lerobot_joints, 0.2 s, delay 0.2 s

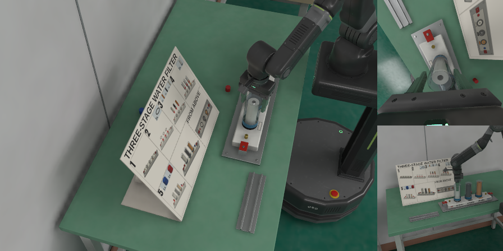R joints -58 38 89 0 53 166, 371 375 158, 0 0 -100, 95 -31 0, 67. Torso joints 509. Base. Camera 303 1333 1248, 19 -58 -79, -96 -29 -1
{"j1.pos": -58.0, "j2.pos": 37.9, "j3.pos": 89.2, "j4.pos": -0.1, "j5.pos": 53.0, "j6.pos": 166.0, "grip.pos": 61, "t1.pos": 508.9, "forward.pos": 0.0, "left.pos": 0.0, "turn_left.pos": 0.0}

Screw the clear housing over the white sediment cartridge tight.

{"j1.pos": -58.0, "j2.pos": 38.0, "j3.pos": 89.5, "j4.pos": -0.2, "j5.pos": 52.7, "j6.pos": 153.7, "grip.pos": 61, "t1.pos": 508.9, "forward.pos": 0.1, "left.pos": 0.0, "turn_left.pos": 0.0}
